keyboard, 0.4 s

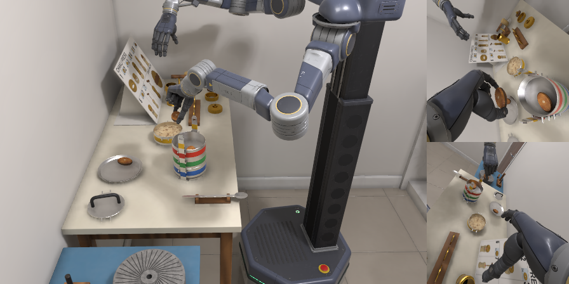R -179 561 1513, 0 100 -1, -29 0 -96, 96, tips 13 -27 114, 21 121 114, 4 122 116, -13 122 113, -28 116 93. L -125 646 1124, -37 93 -5, 25 4 -97, 34, tips 14 -14 124, 15 -80 125, 6 -45 65, -10 -42 58, -22 -41 52. Base. Camera 883, 0 56 83, 100 1 0

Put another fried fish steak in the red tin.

L> d3 f9 i1 l1 x15
